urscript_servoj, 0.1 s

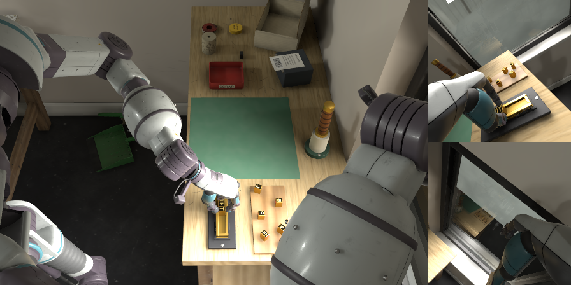R joints 97 48 -60 94 -114 91 -142, 756 -277 590, 0 0 -100, 100 0 0, 119, tips 21 -14 152, 30 130 154, 6 130 155. L joints 43 44 -73 124 11 -77 71, 498 72 50, 1 -1 -100, -99 10 -2, 7, tips 23 -39 153, 24 -77 154, 9 -56 79. Torso joints 567. Base. Camera 344 -610 1244, 12 61 -78, 98 -18 1
servoj([1.6913, 0.8425, -1.0545, 1.6326, -1.9843, 1.5966, -2.4697]) # right
rq_move(0) # right
set_thumb([0.021, -0.014, 0.152]) # right
set_index([0.030, 0.130, 0.154]) # right
set_middle([0.006, 0.130, 0.155]) # right
servoj([0.7494, 0.7742, -1.2682, 2.1592, 0.1967, -1.3386, 1.2421]) # left
rq_move(240) # left
set_thumb([0.023, -0.039, 0.153]) # left
set_index([0.024, -0.077, 0.154]) # left
set_middle([0.009, -0.056, 0.079]) # left
set_torso([0.567])
set_base([0.000, 0.000, 0.0000])

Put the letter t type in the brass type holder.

set_index([0.025, -0.077, 0.154]) # left
set_base([0.000, 0.000, 0.0001])
